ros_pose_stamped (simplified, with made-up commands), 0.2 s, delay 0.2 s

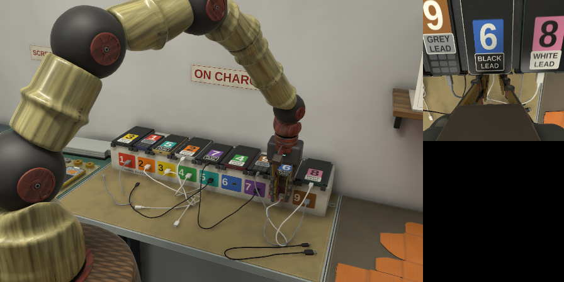R 616 -388 63, 12 -1 -99, -14 -99 -1, 23. Base. Camera -448 -409 682, 89 20 -40, 23 -97 3
pose: {position: {x: 0.6160, y: -0.3883, z: 0.0631}, orientation: {x: 0.996, y: -0.069, z: 0.059, w: 0.001}}
gripper: {position: 0.0228}
base: {forward: 0.0000, left: 0.0000, turn_left: 0.000}

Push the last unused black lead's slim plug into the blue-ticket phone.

pose: {position: {x: 0.5994, y: -0.3878, z: 0.0903}, orientation: {x: 0.994, y: -0.091, z: 0.059, w: 0.002}}
